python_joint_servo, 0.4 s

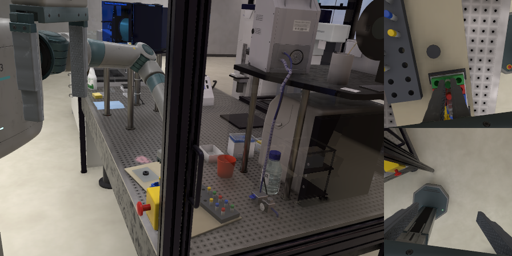R joints 126 50 -81 131 -48 101 -93, 358 -219 1446, 0 0 -100, 0 -100 0, 128. L joints 78 70 -120 112 68 -55 3, 438 444 927, 0 0 -100, -74 -67 0, 12. Torso joints 927. Base. Camera 623 -692 1597, -11 93 -34, 99 14 7
right.servo_j([2.194, 0.867, -1.414, 2.280, -0.841, 1.756, -1.624])
right.gripper.move(0.128)
left.servo_j([1.370, 1.213, -2.089, 1.953, 1.181, -0.955, 0.053])
left.gripper.move(0.012)
torso.move(0.927)
base.move(0.000, 0.000, 0.000)

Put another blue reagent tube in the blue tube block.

right.servo_j([2.195, 0.867, -1.413, 2.280, -0.841, 1.756, -1.623])
left.servo_j([1.400, 1.222, -2.074, 1.969, 1.210, -0.992, 0.031])
left.gripper.move(0.027)
